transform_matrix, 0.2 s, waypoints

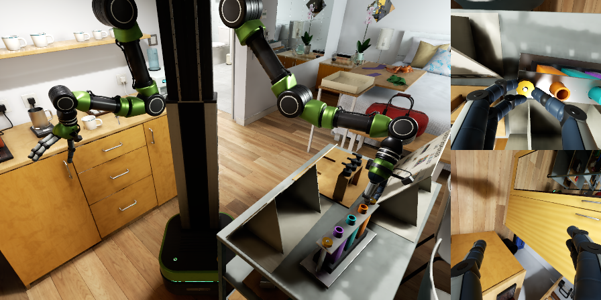R 301 -483 198, 45 -45 -77, 74 -29 61, 126, tips 0 -75 146, 12 74 147, -12 74 147. L 487 631 153, 0 -1 -100, 66 -75 1, 12, tips 0 17 144, 12 -19 146, -12 -5 144. Base. Camera 1130 156 744, -85 1 -53, 1 100 0
right matrix: 0.500 0.738 0.454 0.301 0.843 -0.294 -0.450 -0.483 -0.199 0.608 -0.769 0.198; gripper: 0.126; thumb: 0.000 -0.075 0.146; index: 0.012 0.074 0.147; middle: -0.012 0.074 0.147
left matrix: 0.751 0.660 0.003 0.487 0.660 -0.751 -0.009 0.631 -0.003 0.009 -1.000 0.153; gripper: 0.012; thumb: 0.000 0.017 0.144; index: 0.012 -0.019 0.146; middle: -0.012 -0.005 0.144
base: 0.000 0.000 0.000

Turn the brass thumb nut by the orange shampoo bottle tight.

right matrix: 0.500 0.738 0.454 0.302 0.843 -0.294 -0.451 -0.482 -0.200 0.608 -0.768 0.197
left matrix: 0.791 0.611 -0.002 0.489 0.611 -0.791 -0.002 0.634 -0.003 0.000 -1.000 0.154; gripper: 0.000; thumb: 0.000 0.004 0.139; index: 0.012 0.006 0.135; middle: -0.012 -0.011 0.146
